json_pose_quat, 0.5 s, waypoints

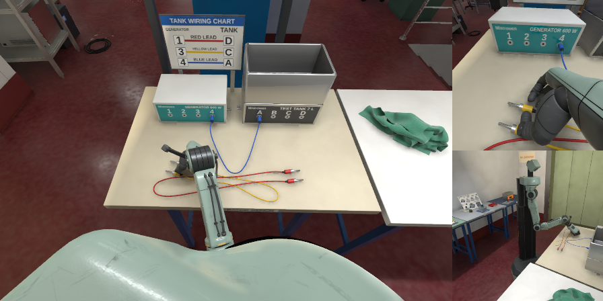R 333 467 10, -34 39 -85, 91 38 -19, 13, tips 22 34 129, 23 79 130, 8 52 89, -13 48 80. Base. Head 39 55. Camera 86 46 741, 45 37 -81, 63 -78 0
{"arm": {"position": [0.333, 0.467, 0.010], "rotation": [0.263, -0.554, -0.787, -0.063], "gripper": 0.013, "thumb": [0.022, 0.034, 0.129], "index": [0.023, 0.079, 0.130], "middle": [0.008, 0.052, 0.089], "ring": [-0.013, 0.048, 0.080]}, "base": [0.000, 0.000, 0.000], "head": [0.682, 0.952]}

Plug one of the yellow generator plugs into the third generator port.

{"arm": {"position": [0.346, 0.473, -0.002], "rotation": [0.233, -0.543, -0.799, -0.109], "middle": [0.008, 0.052, 0.090], "ring": [-0.013, 0.049, 0.080]}}
